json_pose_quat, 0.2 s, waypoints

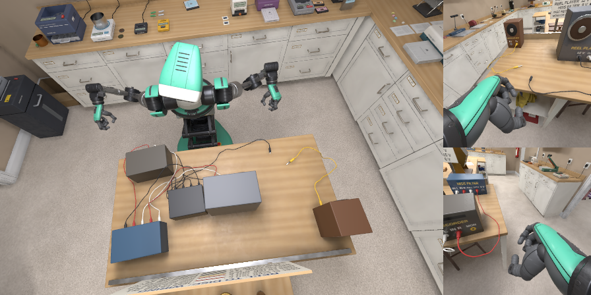R 245 -463 141, 27 41 -87, 82 -58 -2, 14, tips 17 26 107, 17 68 107, 6 43 74, -10 40 66, -21 39 60. L 252 449 151, 26 -39 -88, -83 -56 0, 14, tips 17 -26 107, 18 -68 108, 7 -44 74, -10 -40 66, -21 -39 59. Base. Camera 926 168 1110, -43 0 -90, 10 99 -5
{"right": {"position": [0.245, -0.463, 0.141], "rotation": [0.123, -0.861, -0.443, -0.220], "gripper": 0.014, "thumb": [0.017, 0.026, 0.107], "index": [0.017, 0.068, 0.107], "middle": [0.006, 0.043, 0.074], "ring": [-0.010, 0.040, 0.066], "little": [-0.021, 0.039, 0.060]}, "left": {"position": [0.252, 0.449, 0.151], "rotation": [0.116, 0.857, -0.454, 0.216], "gripper": 0.014, "thumb": [0.017, -0.026, 0.107], "index": [0.018, -0.068, 0.108], "middle": [0.007, -0.044, 0.074], "ring": [-0.010, -0.040, 0.066], "little": [-0.021, -0.039, 0.059]}, "base": [0.000, 0.000, 0.000]}

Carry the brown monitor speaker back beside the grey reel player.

{"right": {"position": [0.246, -0.463, 0.141], "middle": [0.006, 0.043, 0.073]}, "left": {"position": [0.253, 0.449, 0.151], "middle": [0.007, -0.043, 0.074]}, "base": [0.006, 0.058, 0.000]}
